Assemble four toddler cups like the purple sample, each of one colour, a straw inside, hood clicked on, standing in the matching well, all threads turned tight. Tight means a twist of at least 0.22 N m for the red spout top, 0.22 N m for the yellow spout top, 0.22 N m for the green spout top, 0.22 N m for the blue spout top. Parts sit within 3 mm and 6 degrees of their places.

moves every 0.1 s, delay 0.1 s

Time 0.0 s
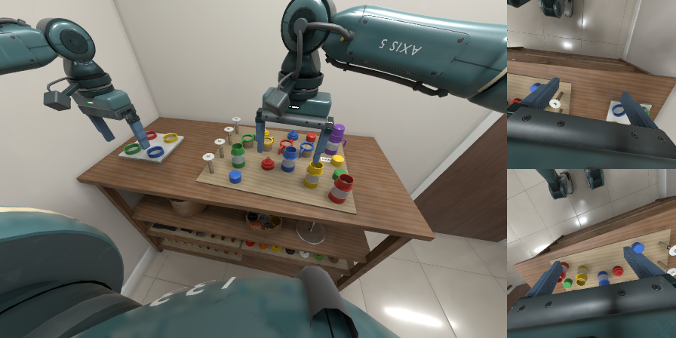C543 R515556323501600500405501530110e578513285 L413563344500600499405500530110e375513280 E518542

hold
L507500498
L518500496
L533500493
L545499490
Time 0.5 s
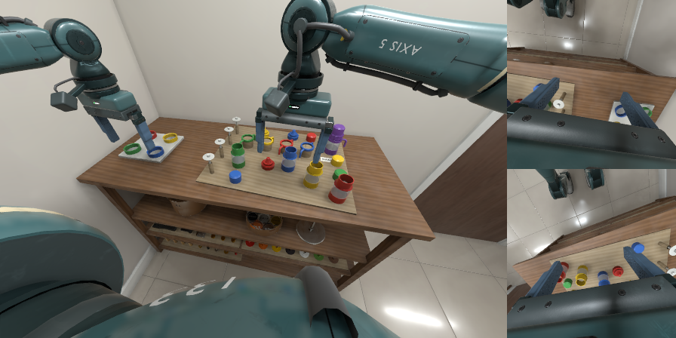C543 R515556323501600500405501530110e578513285 L418563343499600499405500530110e376511280 E518542

L553499488
L555500488
L553500489
L551500489
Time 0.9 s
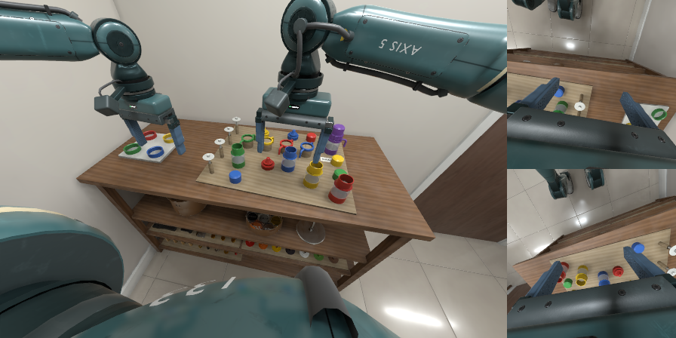C543 R515556323501600500405501530110e578513285 L440563338499600499405499530110e385500286 E518542

L542500490
L529500493
L516499497
hold
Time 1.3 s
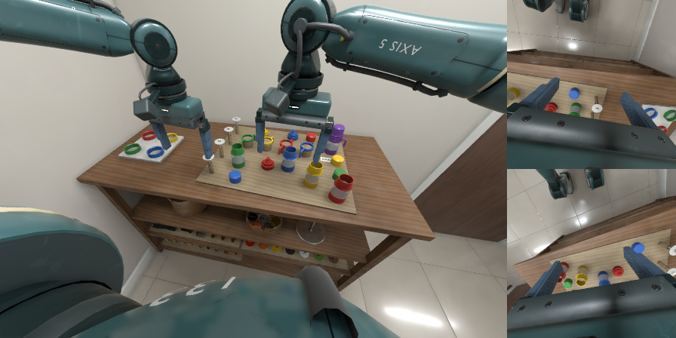C543 R515556323501600500405501530110e578513285 L456563334499600499405499530110e396491292 E518542

hold
hold
hold
B501500501
B504503507
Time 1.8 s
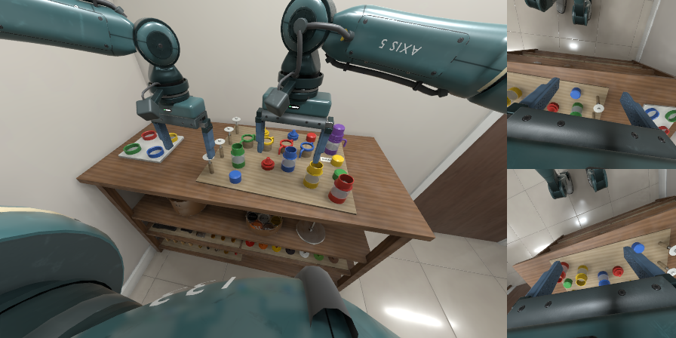C543 R515556323501600500405501530110e578513285 L457563334500600499405500530110e397490292 E518542

B509509517
B516516529
B522521540
B527526549
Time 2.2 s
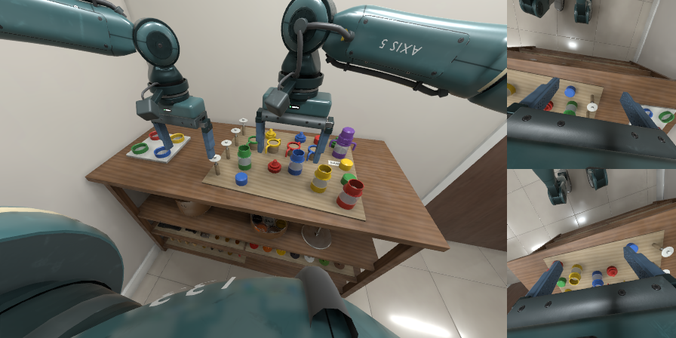C543 R515556324500600500405500530110e578513285 L456563334499600499405500530110e397490292 E518542

B530531557
B533535563
B536537568
B537538570
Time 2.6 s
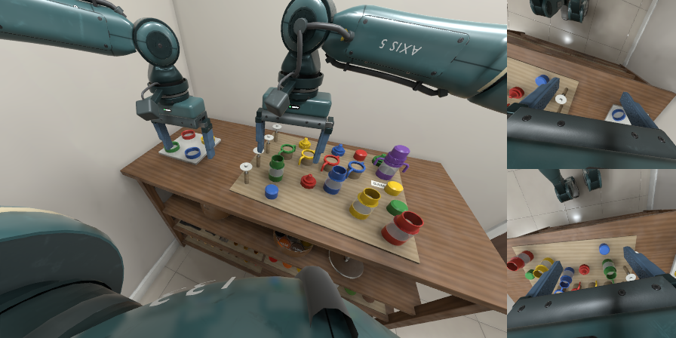C543 R515556323500600500405500530110e578513285 L456563334500600499405500530110e397490292 E518542

B537537570
B536536568
B533534565
B531532559
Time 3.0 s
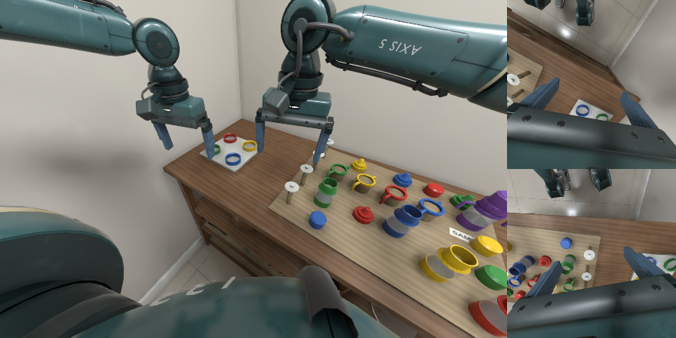C543 R515556323501600500405501530110e578513285 L456563334500600499405500530110e397491292 E518542

B527528552
B522523542
B517517532
B512510521
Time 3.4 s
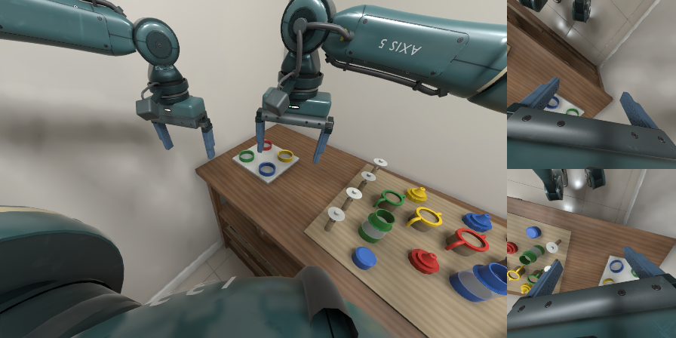C543 R515556323501600500405501530110e578513285 L457563334500600499405500530110e397491291 E518542

B505504510
hold
hold
hold
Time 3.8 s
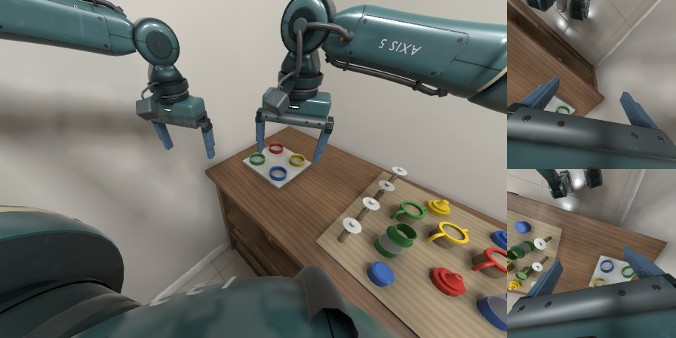C543 R515556323501600500405501530110e578513285 L456563334500600499405500530110e397491292 E518542

hold
hold
hold
hold
E487498
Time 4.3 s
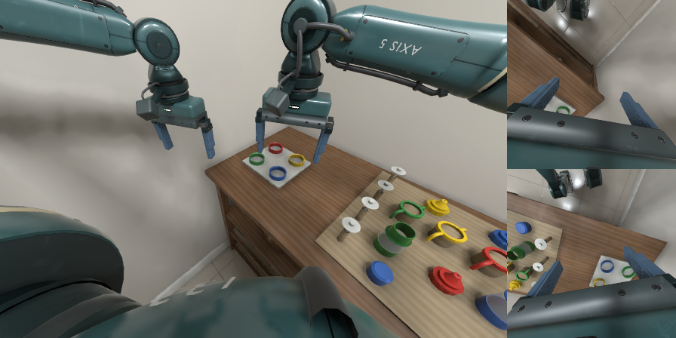C543 R515556323501600500405501530110e578513285 L456563334500600499405500530110e397491292 E518542

E461494
E426488
E395483
E373480
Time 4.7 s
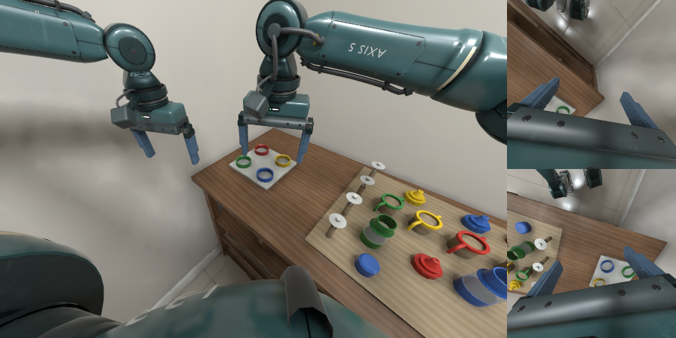C542 R502557325501600500401501517110e570514295 L443563328500600499401500517110e389491278 E510541

E367479
E375480
E398484
E433489
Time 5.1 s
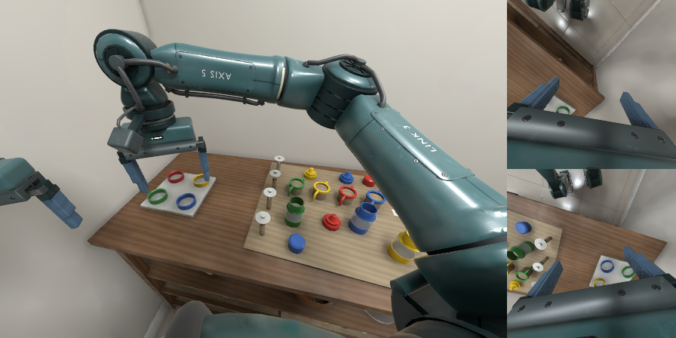C537 R451558313500600500407501463110e524515323 L399565284500600499407500463110e379493214 E479536

hold
hold
hold
hold
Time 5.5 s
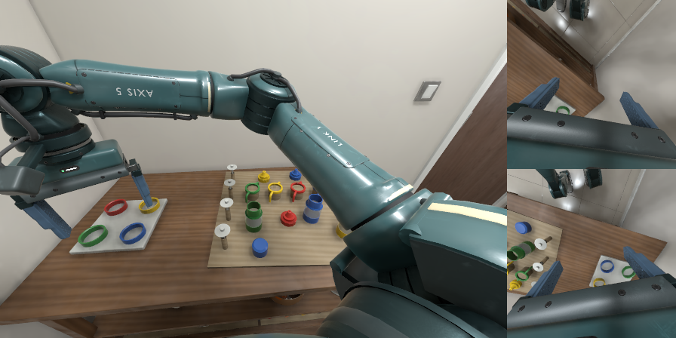C535 R433559300500600500418501443110e502516326 L388566260500600499418500443110e386494187 E465534

hold
hold
R506495503500501500462 L495503492499501502500
R514491507500503500500 L489507481498503504500
R529493514500505501500 L483512468497506505500
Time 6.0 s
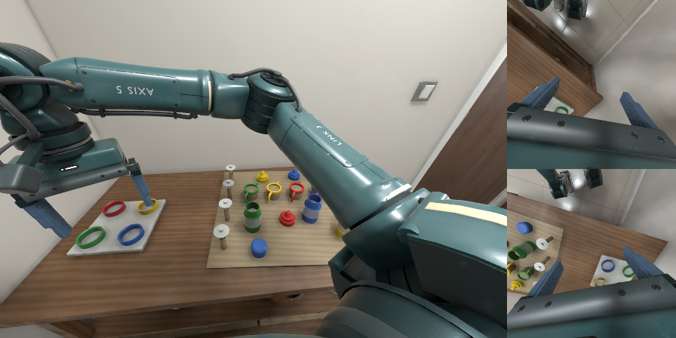C535 R434558301500600500417500444103e502516327 L387567257499600498417498444110e386494186 E465534

R542499519500508500500 L478515458497509506500
R549504522500509500500 L478518455499512507500
R550506522500509500500 L480520457501515506500
R546507519500508500500 L486519470503515505500e498554458
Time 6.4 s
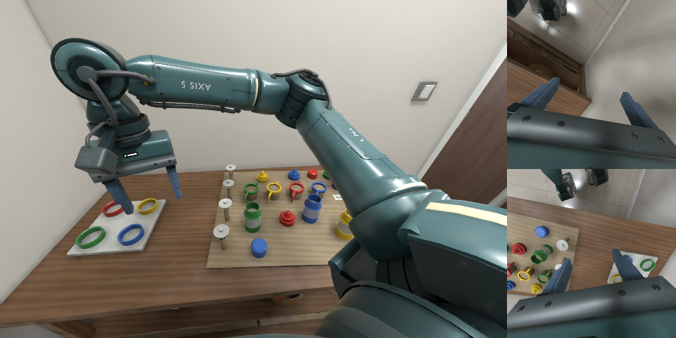C535 R452558309499600501411500454072e518517334 L378574240489599498410489457110e384505170 E465534

R543507517499508499500 L491518484505515504500e506532469
R545508517499508499500 L494515495506515504500e511509479
R549509517500509499500e552507502 L496513503508515504500e511499485
R552510516500509499500e555509498 L497511511509515504500
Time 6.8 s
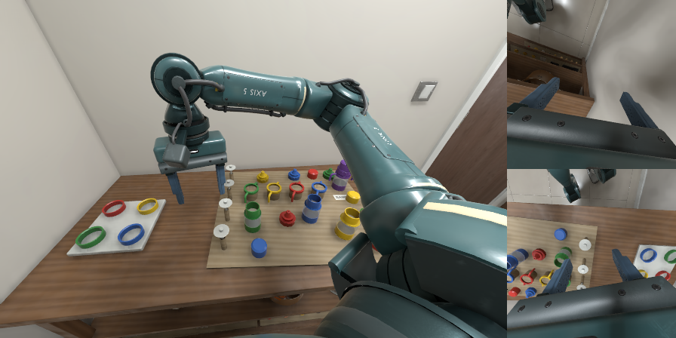C535 R472561317499600500406499465072e540521339 L374581234485598510403487478110e386520155 E465534

R552509515500509500500e557511493 L496508517510515505500
R552510514500509500500 L497505523510515505500
R553510513500509499500 L498502527510514506500
R553511512500509499500 L498500530511514507500
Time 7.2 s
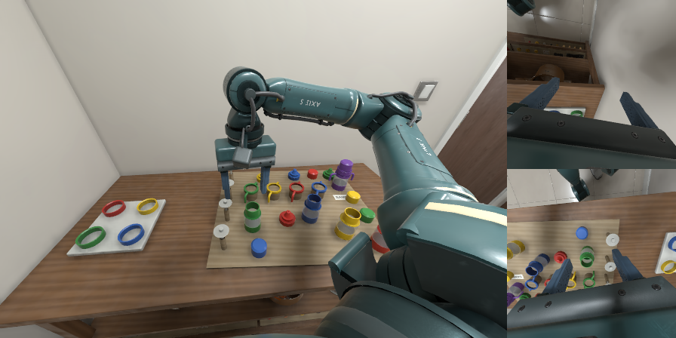C535 R495566323499600500402499478072e565526336 L373584243482594528402482498110e387521152 E465534

R552511511500509499500 L498498532511514507500
R553510510500509499500 L498496535510513507500
R553510509500509499500 L499494537510513508500
R553511507500509500500 L500491538510513509500
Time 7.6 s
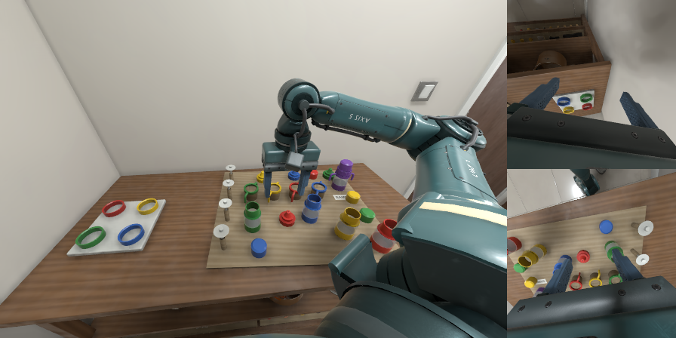C535 R518570327500600500400500492072e588534325 L372583257481586546405471514110e382532156 E465534

R554511506500509500500 L500489539510513510500
R554511505500509499500 L501487540509512510500
R554512503500509499500e529518450 L502486541509512511500
R554512502500509499500 L503485542509512511500
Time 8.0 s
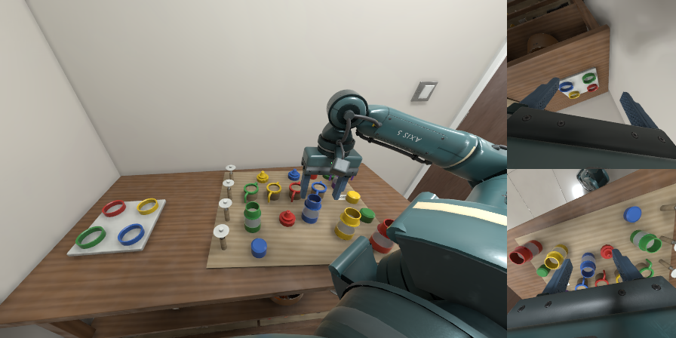C535 R542575329500600500400500505072e606542305 L373578274479576562415455527110e377555167 E465534

R554513501500509500500e521508446 L505483542509511512500
R554513500500510499500e518497445 L506482543508511513500
R554512499500510499500e514485445 L508481542508511513500
R553512498500509499500e508480448 L509482542508510513500
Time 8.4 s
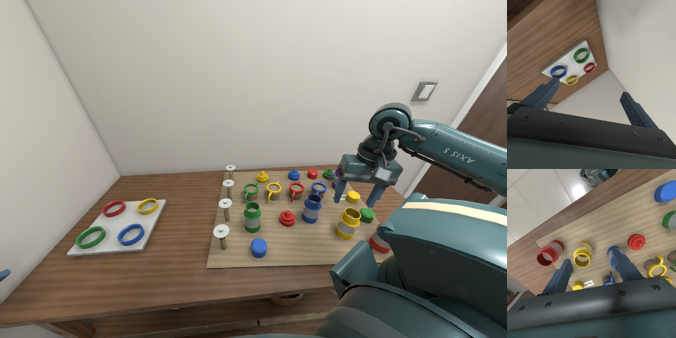C535 R565581329500600500402500520072e616545281 L375571293479563575431436534110e375567183 E465534

R553513497501509499500 L510481541507510514500
R551515496501508500500 L512482541507510514500
R547516495500508500500 L513482541507509515500
R536514495500506499500 L514484539506509515500
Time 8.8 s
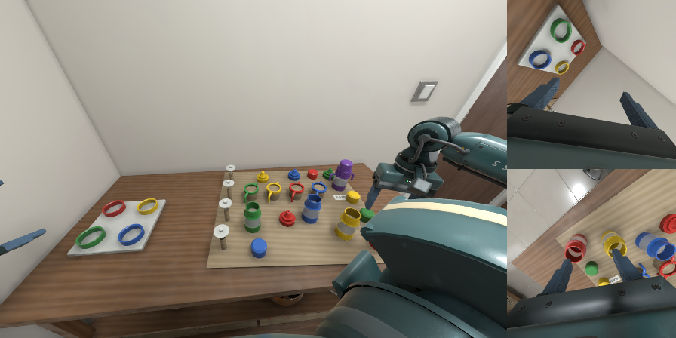C535 R587587328499600500405499532072e618540261 L380563311479550584451420535110e375572200 E465534

R523511497500504499500 L516485538505509515500
R511507499 L517486537505508516500
L518488536505508516500
L519490534504508516500
